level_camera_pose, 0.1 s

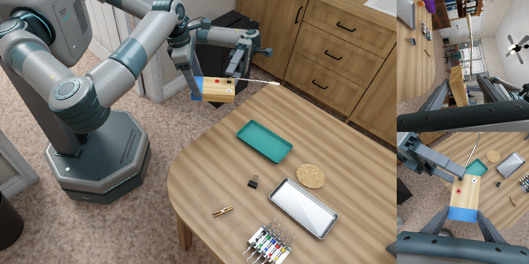R 8 641 713, 31 95 -2, -6 0 -100, 80. L 111 647 729, -40 1 -92, -2 -100 0, 80. Camera 891, 1 78 62, 100 -1 0
R502660428531595498494500400080 L528662432460501408498400500080

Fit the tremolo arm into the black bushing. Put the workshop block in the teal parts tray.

R502660428532595498494500400069 L530662437460500408498400501080
